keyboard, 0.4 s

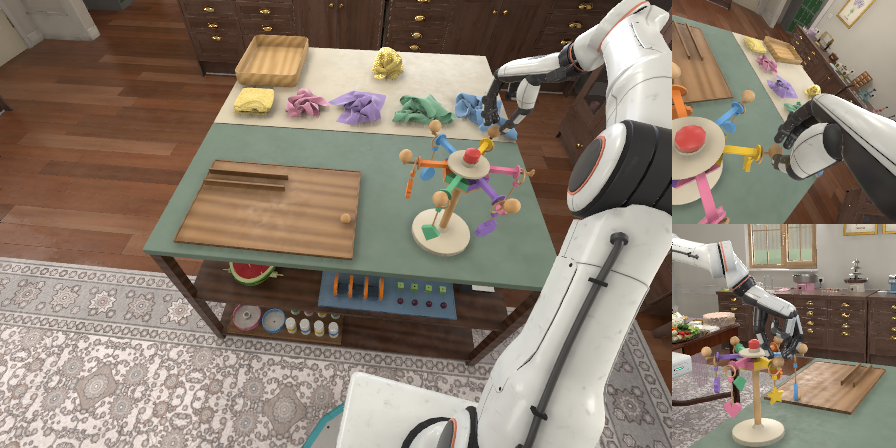R 408 496 711, 0 100 1, -47 -1 88, 20, tips 21 46 177, 34 87 178, 9 86 178, -15 61 79, -31 60 73. Base. Camera 1588, 0 79 61, 100 0 0

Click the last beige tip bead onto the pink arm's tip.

> a1 r2 x1 ring 0 -3 7 little 1 -4 8
